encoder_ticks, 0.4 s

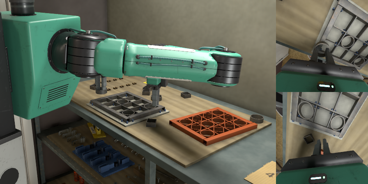R joints 81 58 -90 124 -97 86 -38, 467 -251 946, -1 0 -100, 97 24 -1, 8. L joints 90 26 -99 116 -95 82 89, 466 44 947, 1 1 -100, -2 -100 -1, 24. Torso joints 657. Base. Camera -596 -895 1422, 78 54 -33, 57 -82 1
2974,2710,1022,3455,940,3031,1614,8,3067,2348,923,3364,965,2986,3057,24,657,0,0,2048

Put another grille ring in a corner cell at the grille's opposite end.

2985,2772,1033,3338,964,3028,1435,9,3042,2296,912,3352,938,2975,3100,27,659,0,0,2048
